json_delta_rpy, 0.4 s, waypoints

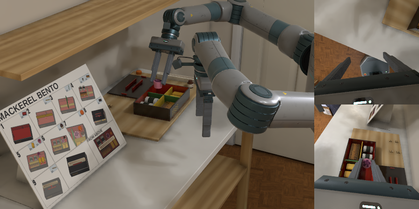R 629 -307 103, 28 53 -80, 88 -47 0, 35. L 516 82 125, 0 0 -100, 0 -100 0, 128. Base. Camera 755 1481 880, -6 -90 -44, -100 7 0

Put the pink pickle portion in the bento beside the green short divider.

{"right": {"position": {"x": -0.6, "y": -11.2, "z": -6.8}, "rotation": {"roll": -1.5, "pitch": 0.7, "yaw": 0.9}, "grip": 0.26}, "left": {"position": {"x": 0.2, "y": 0.4, "z": -0.2}, "rotation": {"roll": -0.1, "pitch": 0.0, "yaw": 0.0}}, "base": {"forward": -0.1, "left": 0.0, "turn_left": 0.0}}
